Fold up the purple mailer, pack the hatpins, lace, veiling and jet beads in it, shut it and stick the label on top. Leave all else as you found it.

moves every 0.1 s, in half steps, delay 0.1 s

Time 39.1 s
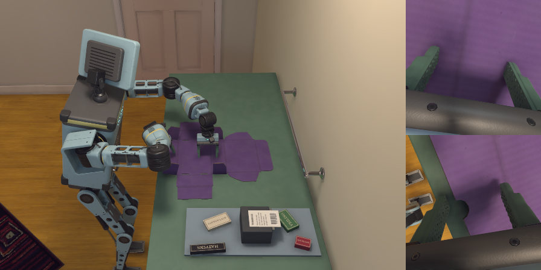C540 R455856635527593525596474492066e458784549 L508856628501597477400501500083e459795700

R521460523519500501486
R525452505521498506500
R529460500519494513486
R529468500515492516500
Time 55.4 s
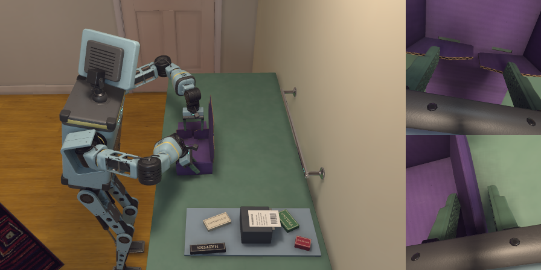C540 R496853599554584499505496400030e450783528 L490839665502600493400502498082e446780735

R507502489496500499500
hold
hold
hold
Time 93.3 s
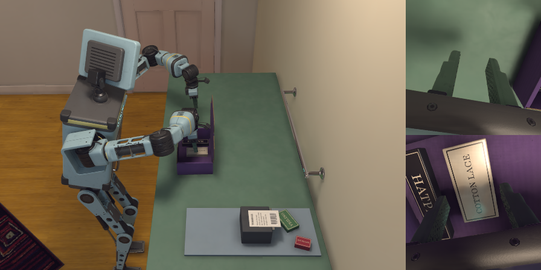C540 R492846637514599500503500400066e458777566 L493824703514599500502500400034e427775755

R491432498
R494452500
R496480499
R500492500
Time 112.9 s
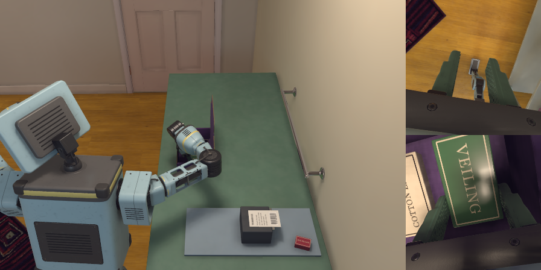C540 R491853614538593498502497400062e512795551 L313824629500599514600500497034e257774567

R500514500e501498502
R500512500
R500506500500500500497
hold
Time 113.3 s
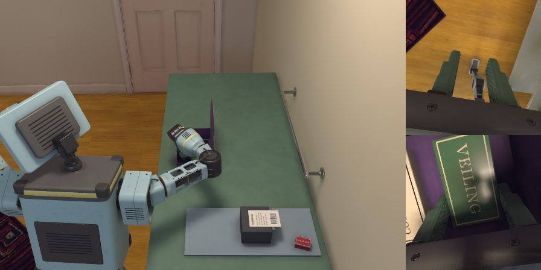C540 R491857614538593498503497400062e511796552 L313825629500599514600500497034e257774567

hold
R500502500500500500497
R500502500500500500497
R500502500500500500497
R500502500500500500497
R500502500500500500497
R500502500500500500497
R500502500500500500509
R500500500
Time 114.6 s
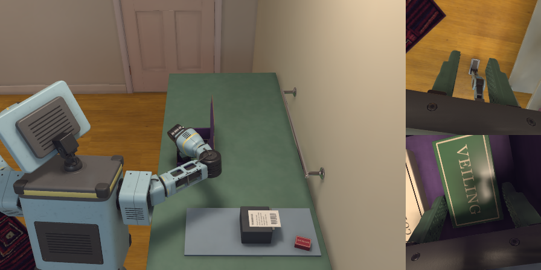C540 R491857614538592498502497400071e512796551 L313824629500599514600500497034e257774567

R480452502
R469424501
R463408496501500502500
R470406476499500504500e502462493
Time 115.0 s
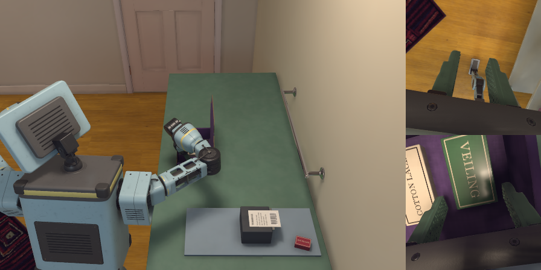C540 R486845615538593498503497400071e511793553 L313824629500599514600500497034e257774567

R485418450500502506500e514450471
R509446424500504508500e536468437
R526476405501504512500e547494413
R536494397502504514500
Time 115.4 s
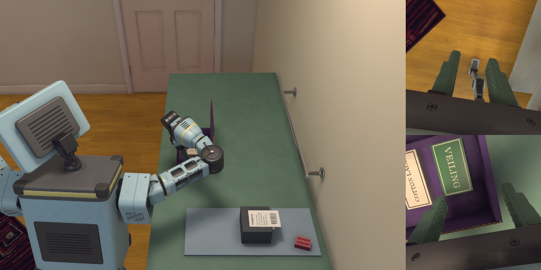C540 R485830602533594498501498400071e514785546 L313824629500599514600500497034e257774567

R538498397502504514500
R538498397500506513500
R541500398500506513500
R548500402501506510500
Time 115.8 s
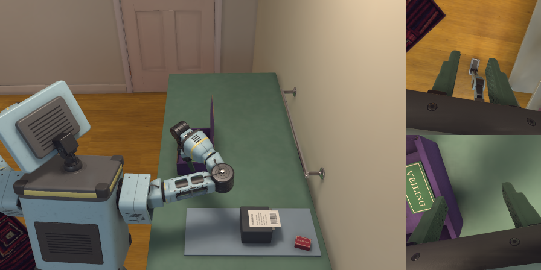C540 R492829581523597499498499400071e523789523 L313824629500599514600500497034e257774567

R558498408500504508500
R571498416499506504500
R582498426500506500500
R588500432499506496500
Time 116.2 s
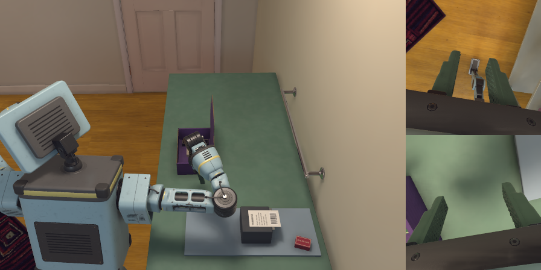C540 R505829561518598499494500400071e525795497 L313824629500599514600500497034e257774567

R589500436499506496500e479504415
R592500437499506496500e475482416
R594498437498508494500e472464419
R592498437498508494500e468452428
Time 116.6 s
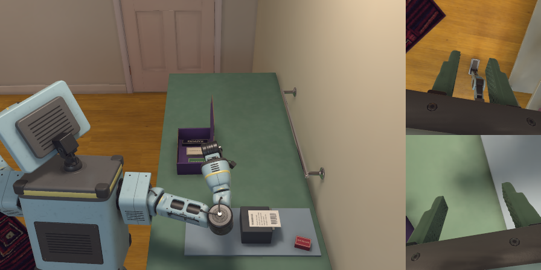C540 R525829547521598498490500401071e520796477 L313824629500599514600500497034e257774567

R592498439499506496500e467448437
R592496439499506496500
R592498437500506494500
R592500437500506494500
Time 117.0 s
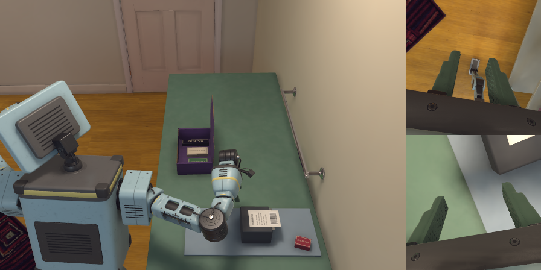C540 R544828534523597496485499401071e514787464 L313824629500599514600500497034e256774567

R592500437499506496500
R592498437499506496500e492502488
R592498439499506496500e496504493
R590500438501508496500e499502498
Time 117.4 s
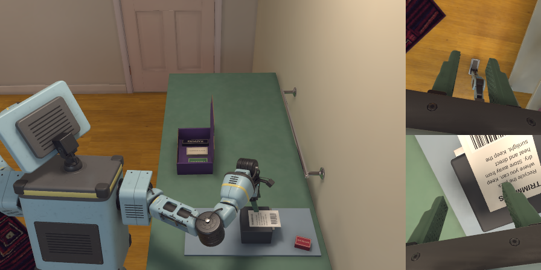C540 R564828520526596494481500402071e511786458 L313824629500599514600500497034e256774567

R592500437498508494500e503500503
R592500437498506494500e507502510
R591502440499506496500
R589510442501506502500
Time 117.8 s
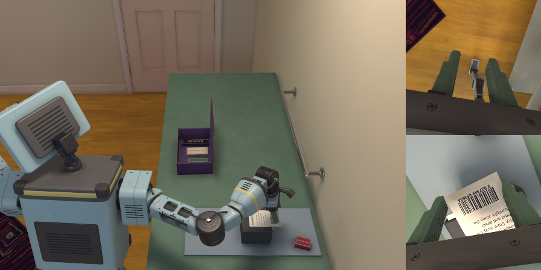C540 R584828506528596492476500403071e511786459 L313825629500599514600500497034e257774567

R585518443502506506500
R574530453502506508500
R559538461503506510500
R548540471503504510500
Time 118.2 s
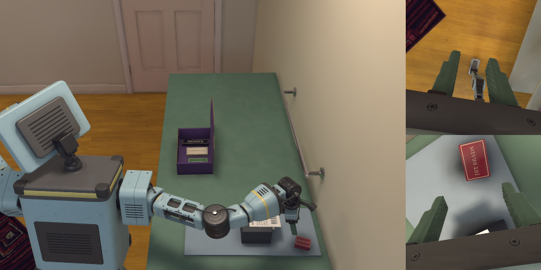C540 R601833494523597493471500404071e516787468 L313824629500599514600500497034e257774567

R531544485
R516542497
R507524502
hold
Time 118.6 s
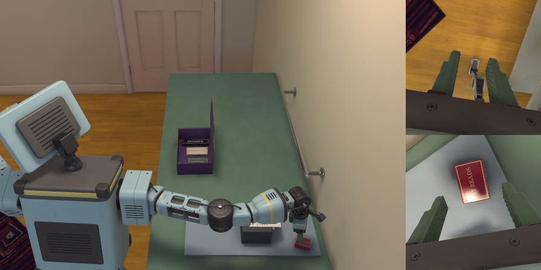C540 R607841491520598493470500405071e520791477 L313824629500599514600500497034e257774567

hold
hold
hold
hold
R498500501
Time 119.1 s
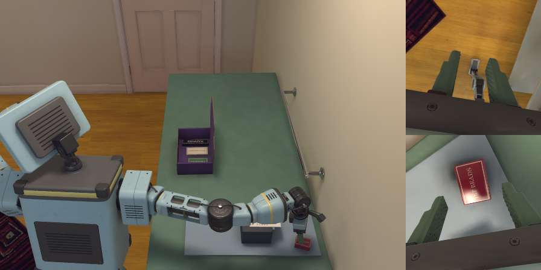C540 R607841491520598493470500405071e521791477 L313824629500599514600500497034e257774567

hold
hold
hold
R506528498
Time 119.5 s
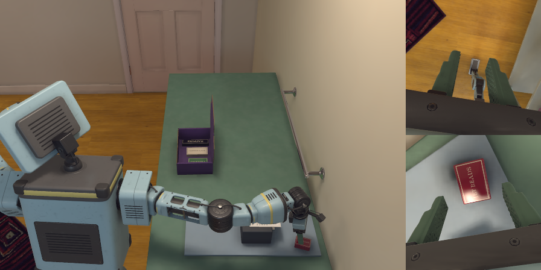C540 R606841491520598493470500405071e520791477 L313824629500599514600500497034e257774567

R513556496
R516568497
R516564497502502499500
R510538497
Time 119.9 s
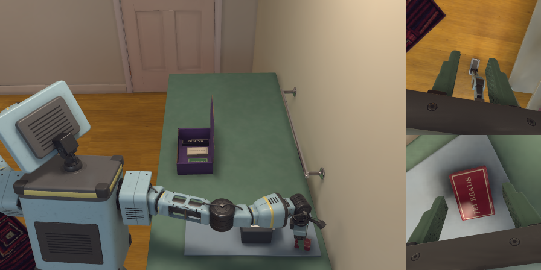C540 R609853491520598494470500405071e522794481 L313824629500599514600500497034e257774567

R504510499500500500500
hold
R498500501500500500471
R499502498
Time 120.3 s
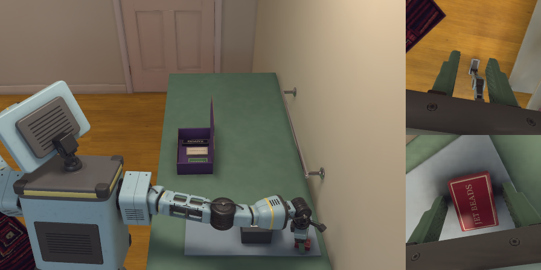C540 R610855491520598494470500405071e523796484 L313824629500599514600500497034e257774567

hold
hold
hold
hold
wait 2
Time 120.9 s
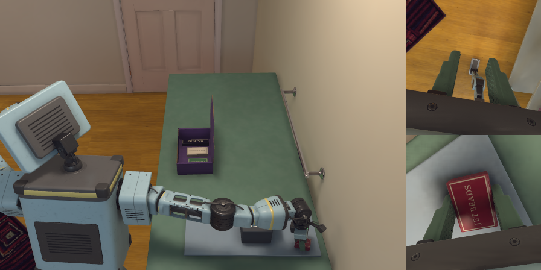C540 R610856490520598494469500405045e523797483 L313824629500599514600500497034e257774567

R500502500
hold
R498494501
R492462502
R485424505
R479402506
R479406506
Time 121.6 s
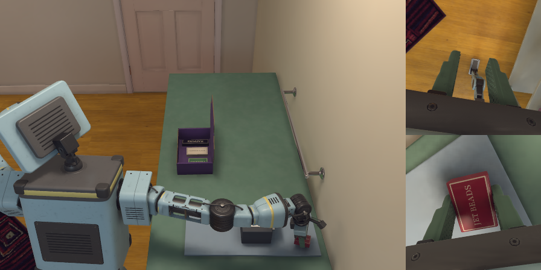C540 R608848491520598494469500405045e521793480 L313824629500599514600500497034e257774567

R488442503
R496480501
hold
hold
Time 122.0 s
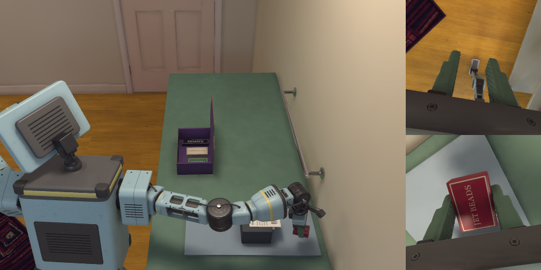C540 R605835492520598494469500405045e520789476 L313825629500599514600500497034e257774567

R489482512498496494500
R474464524497494488500
R451462540497494488500
R429472550498492494500
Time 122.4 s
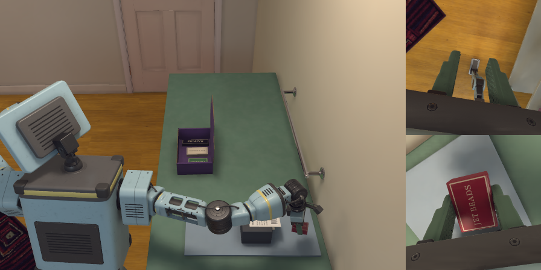C540 R603831494525597493472500404045e518787471 L313824629500599514600500497034e257774567

R415484559501492498500e475502451
R409496560502494499500
R408502561502494501500
R406502563503494503500
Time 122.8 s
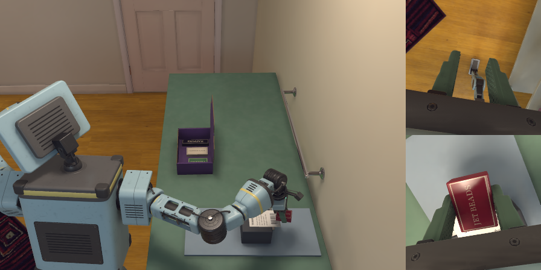C540 R586827506529596494476501403045e512787460 L313824629500599514600500497034e257774567

R406500563503494503500
R406500563503494503500
R406502561503494503500e500506500
R408502561503494503500e507508508
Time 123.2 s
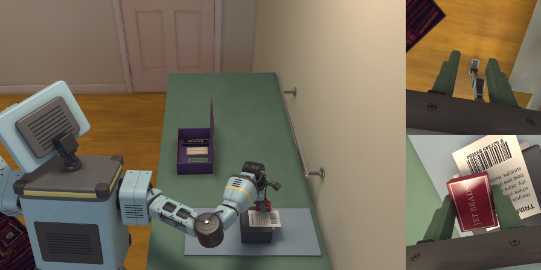C540 R566828519528596497481502402045e510786457 L313824629500599514600500497034e257774567

R406500563501494504500e511504516
R406500563501494502500e515502523
R406502563502494501500e517500530
R406500563503494503500e521502535
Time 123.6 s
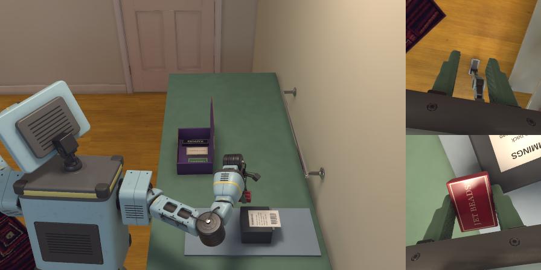C540 R546828532527596499485503401045e512787460 L313825629500599514600500497034e257774567

R408502561503494503500e526504546
R408502561502494501500e529506556
R408500561502494501500e530504566
R406502561501494502500e532506578
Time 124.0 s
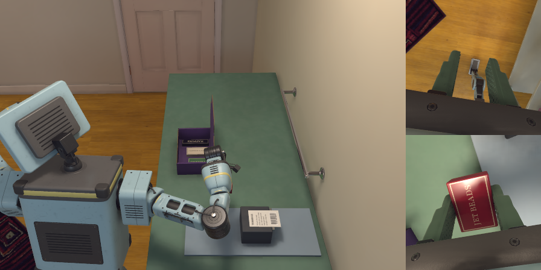C540 R526828545526596502489505401045e517788469 L313824629500599514600500497034e257774567

R406500561503494503500e529510590
R408500563503494503500
R414502569501494502500
R423504579499494502500
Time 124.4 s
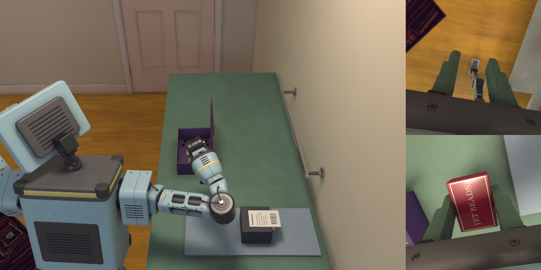C540 R507828559525597505493507400045e523789487 L313824629500599514600500497034e257774567

R444504592499494502500
R466506602499496502500
R480508608497496503500
R490508607497494503500
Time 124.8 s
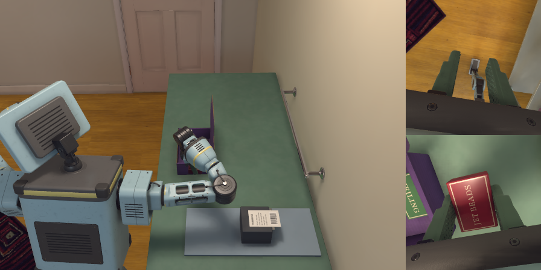C540 R494829578523597504497505400045e525793515 L313824629500599514600500497034e257774567

R495508608496494501500
R495508608496496501500e467508593
R494516606498496501500
R497524597498496501500
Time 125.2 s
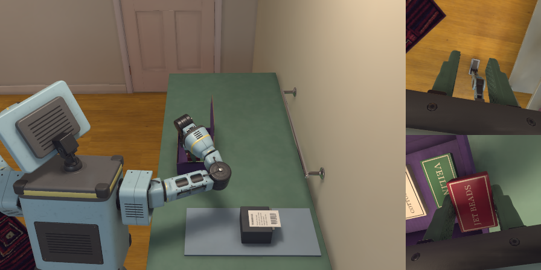C540 R492831601521598501500501400045e519797537 L313824629500599514600500497034e257774567

R499538561498496501500
R503544524
R505530503
R503510497
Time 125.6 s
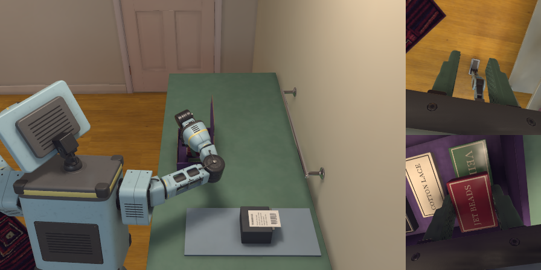C540 R492838615521598500503499400045e514800547 L313825629500599514600500497034e257774567

hold
hold
R500522500
R500542500
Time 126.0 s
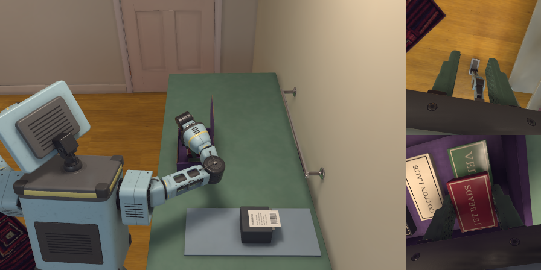C540 R492839615521598500503500400045e514800547 L313824629500599514600500497034e257774567

R502550499
R502546501
R501534502
R500520500
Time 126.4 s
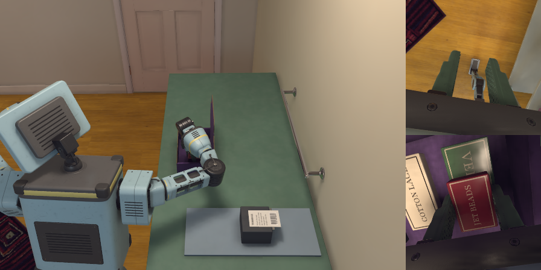C540 R492849615521598500503500400045e514804546 L313824629500599514600500497034e257774567

R500512500
R499512498
R500508500
hold
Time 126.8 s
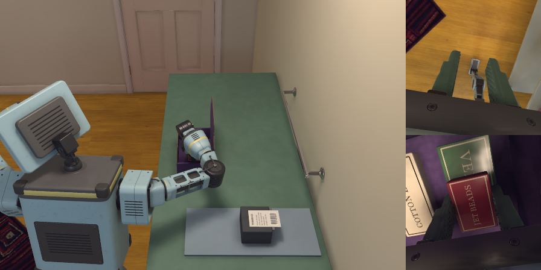C540 R492853615521598500503500400045e514805546 L313824629500599514600500497034e257774567

hold
hold
R500504500
R500508500
R500500500
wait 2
